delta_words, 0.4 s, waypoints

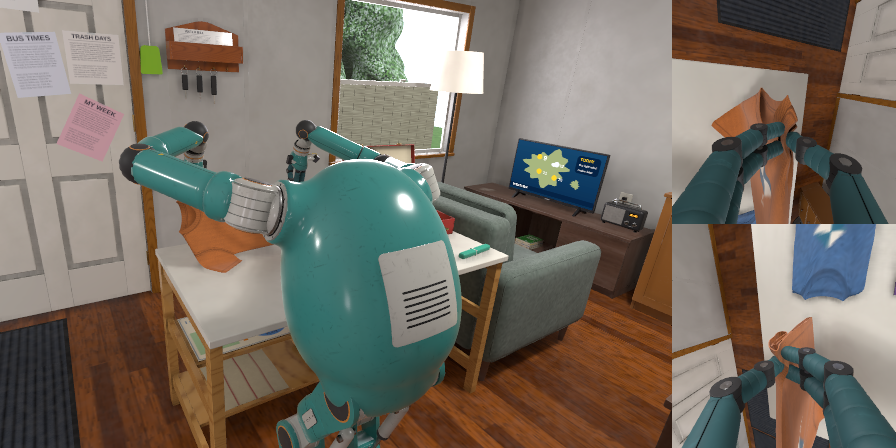R -141 428 1568, -21 92 32, 51 38 -77, 0, tips 0 -7 145, 12 5 146, -12 6 146. L -459 426 1364, -22 92 32, -52 -39 76, 0, tips 0 10 145, 12 -7 146, -12 -7 146. Base. Camera 684, 2 34 94, 100 -6 0

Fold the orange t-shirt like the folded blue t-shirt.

R left 9 up 39 away 15 tipaway 4 tipleft 2t500524485i500482491m500481491 L left 10 up 39 away 14 tipaway 3 tipleft 2t500475486i500519490m500518491 B500500500
